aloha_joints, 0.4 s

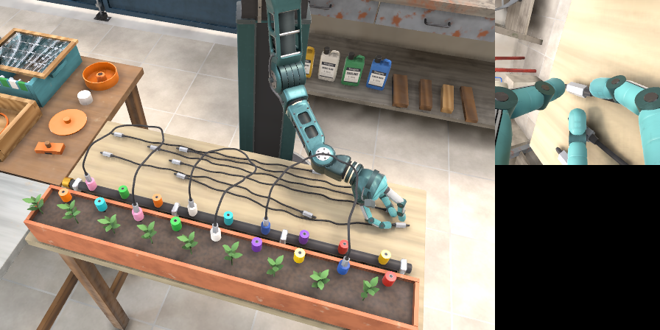R joints -21 9 69 105 -38 71, 516 306 34, 41 64 -65, -35 -55 -76, 29, tips 0 -23 153, 20 11 152, -20 11 153. Torso joints 715. Base. Camera 1106 -78 982, -63 0 -78, 0 100 0
[-0.363, 0.161, 1.203, 1.826, -0.665, 1.238, 0.20, 0.000, -0.023, 0.153, 0.020, 0.011, 0.152, -0.020, 0.011, 0.153, 0.715, 0.000, 0.000, 0.000]

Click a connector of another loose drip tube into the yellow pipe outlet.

[-0.341, 0.284, 0.968, 1.886, -0.799, 1.125, 0.20, 0.000, -0.023, 0.153, 0.020, 0.011, 0.152, -0.020, 0.011, 0.152, 0.715, 0.000, 0.000, 0.000]
